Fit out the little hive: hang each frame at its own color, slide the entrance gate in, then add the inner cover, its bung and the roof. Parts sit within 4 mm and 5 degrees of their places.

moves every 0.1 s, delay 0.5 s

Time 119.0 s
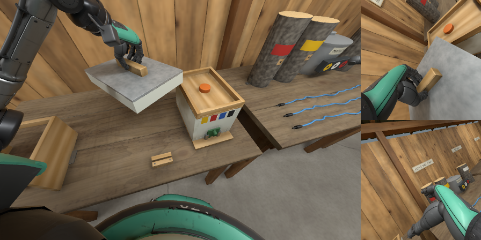C551 R600523316438520576569467565096t515488623i521606624m504606625r487607622l472604602e610581201 L466545346473593525427498431020t516469624i521434625m504434626r487438621l472438609e402549289 E510547

L559496500500513501500
L558502500501510501500i499513496r501503499
L557509500501506500500
L553515500500503499500
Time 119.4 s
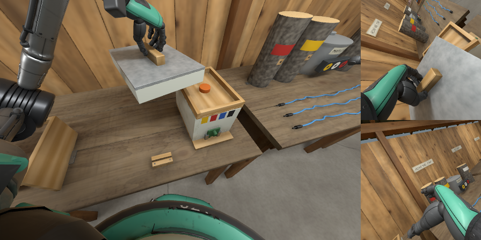C551 R600523316438520576569467565096t515488623i521606624m504606625r487607622l472604602e610581201 L484537347479593532412497453020t516469624i522434625m504434626r487438621l472438609e414546298 E510547

L543521499500500499500
L531524499500497500500
L519521500500496500500
L510514500500496499500
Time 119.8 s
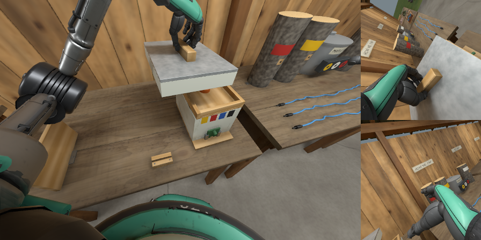C551 R600523316438520576569467565096t515488623i521606624m504606625r487607622l472604602e610581201 L513536347485592536404494473020t515469624i522434625m504434626r488438621l472438609e437543307 E510547

L504506499
hold
hold
hold
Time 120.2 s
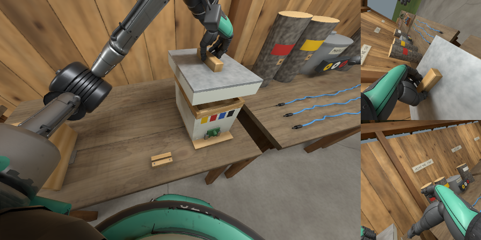C551 R600523316438520576569467565096t515488623i521606624m504606625r487607622l472604602e610581201 L530546347484592535404493472020t515469624i521434625m504434626r488438621l472438609e446545308 E510547

hold
L499498499502500501500
L499499498503501501500
L499500498503501501500
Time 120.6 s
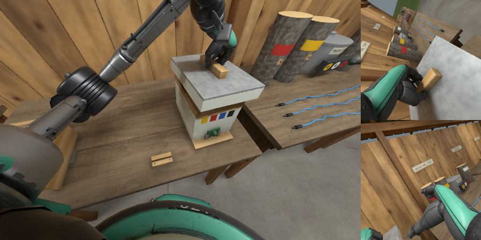C551 R600523316438520576569467565096t515488623i521606624m504606625r487607622l472604602e610581201 L532549347484592534405494470020t515469624i521434625m504434626r488438621l472438609e447546308 E510547

L499500497503501501500
L499500497503502501500
L499500498503502502500
L499502498
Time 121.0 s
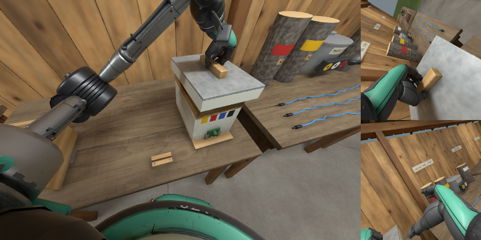C551 R600523316438520576569467565096t515488623i521606624m504606625r487607622l472604602e610581201 L532549347483592536405494470020t515469624i521434625m504434626r488438621l472438609e446547307 E510547

L499503498502500501500
L498504499
L497503500
L497504501500501499500
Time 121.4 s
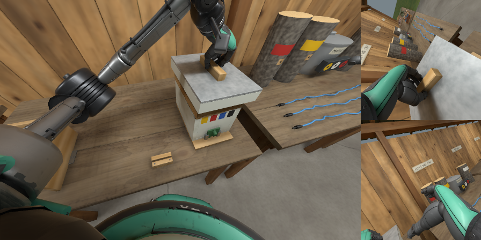C551 R600523316438520576569467565096t515488623i521606624m504606625r487607622l472604602e610581201 L531550346483590540404494472020t515469624i521434625m504434626r488438621l472438609e445547307 E510547

L497505500e492504498
L497505500499500498500e492503498
L498505499499499497500
L498506499499500497500
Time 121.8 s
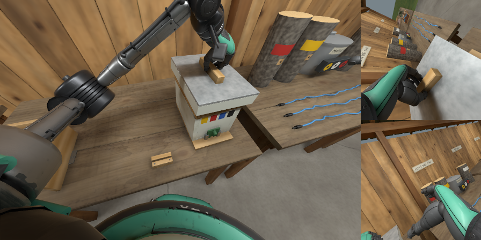C551 R600523316438520576569467565096t515488623i521606624m504606625r487607622l472604602e610581201 L531553346482589542404493472020t515469624i521434625m504434626r488438621l472438609e444549307 E510547

L498505499500500498500
L499502499500500499500
L500499499
hold
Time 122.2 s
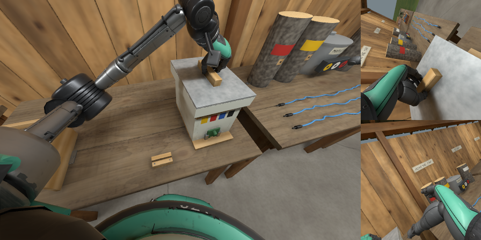C551 R600523316438520576569467565096t515488623i521606624m504606625r487607622l472604602e610581201 L530556347484590541404495473020t515469624i521434625m504434626r488438621l472438609e441551306 E510547

hold
hold
L500499498500501499500
L500501498499501499500
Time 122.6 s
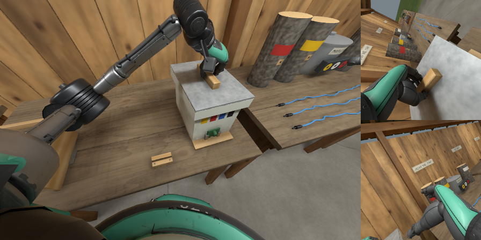C551 R600523316438520576569467565096t515488623i521606624m504606625r487607622l472604602e610581201 L529559347486590541404498473020t515469624i521434625m504434626r488438621l472438609e439553305 E510547

L500503498499501500500t500478492m501510496r500504498
L500504499
L500506499500501500500
L500506499
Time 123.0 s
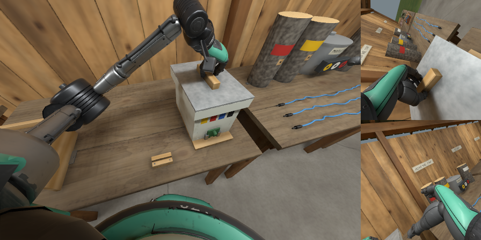C551 R600523316438520576569467565096t515488623i521606624m504606625r487607622l472604602e610581201 L529559347486590541404498473020t515469624i521434625m504434626r488438621l472438609e439553305 E510547

L499505498
L499503499t498477491m500509496r500502499
L500501499
hold
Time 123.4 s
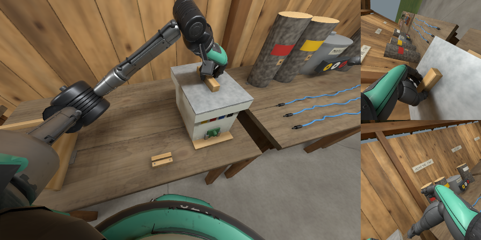C551 R600523316438520576569467565096t515488623i521606624m504606625r487607622l472604602e610581201 L529562347487591540403498474020t516469624i521434625m505434626r488439621l472438609e439554305 E510547

hold
hold
hold
L500499499t499483494i499509497m500507497r500501500
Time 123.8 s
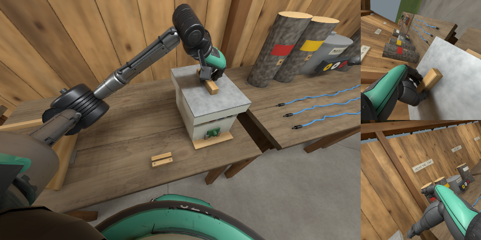C551 R600523316438520576569467565096t515488623i521606624m504606625r487607622l472604602e610581201 L529564347488591540403498475020t516470624i521434625m504434625r488438620l472438609e438556304 E510547

Lt499494498i500503499m500502499
Lt500501500i500499500m500499500r500499500
Lt500501500i500499500m500499500r500498500l500498500
Lt500501500i500498500m500498500r500497500l500497500
Lt500502500i500498500m500498500r500497500l500496500
Lt500507500i500495500m500495500r500493500l500493500
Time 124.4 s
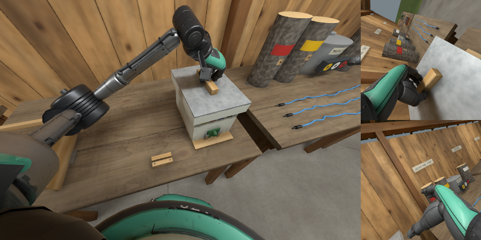C551 R600523316438520576569467565096t515488623i521606624m504606625r487607622l472604602e610581201 L529565347488591540403498475021t516470624i521434625m504434625r487439621l472438609e438556304 E510547

Lt500510500i500492500m500493500r500489501l500488500
Lt500508500i500495500l500489500
Lt500504500
Lr500498500
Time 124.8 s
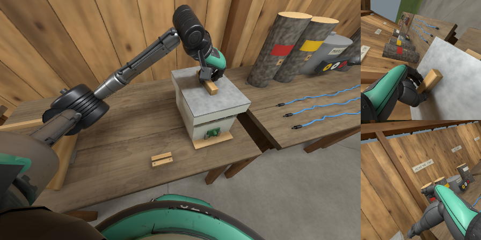C551 R600523316438520576569467565096t515488623i521606624m504606625r487607622l472604602e610581201 L529564347488591540403498475025t515472624i521431625m504432626r487436621l472435609e438556304 E510547

hold
hold
hold
L500499499
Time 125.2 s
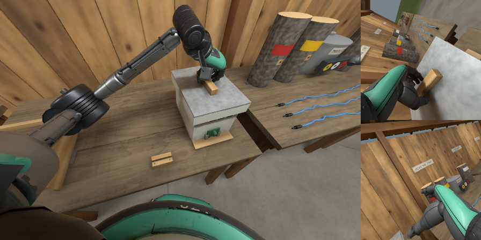C551 R600523316438520576569467565096t515488623i521606624m504606625r487607622l472604602e610581201 L529564347488591540403498475041t515481624i521425625m504425626r487426621l472423609e438556304 E510547

L500493499
L500486500
L499478499
L498473494
L494473478
L491478462
L488478457
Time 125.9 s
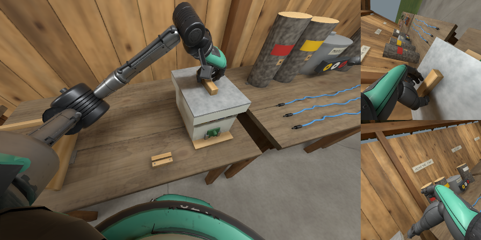C551 R600523316438520576569467565096t515488623i521606624m504606625r487607622l472604602e610581201 L529561347488591540403498475042t515482624i521425625m504425626r487424621l472422609e439554305 E510547

L488477459
L490481464
L493487470499500501500
L495492479
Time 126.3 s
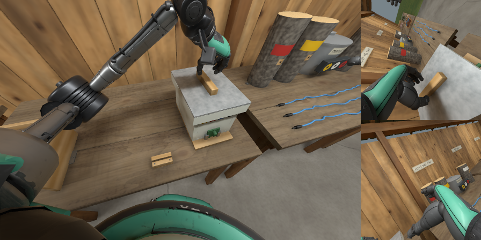C551 R600523316438520576569467565096t515488623i521606624m504606625r487607622l472604602e610581201 L527551338488591540403498475042t515482624i521425625m504425626r487424621l472422609e438551306 E510547

L496496485
hold
L499499498
hold
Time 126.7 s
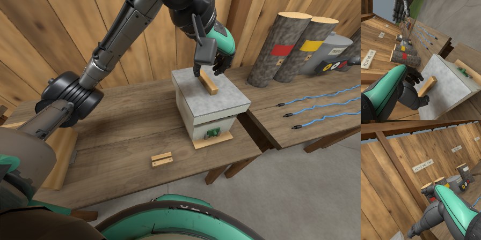C551 R600523316438520576569467565096t515488623i521606624m504606625r487607622l472604602e610581201 L522543323488591541403498474042t515482624i521425625m504425626r487424621l472422609e437548307 E510547

hold
hold
hold
hold
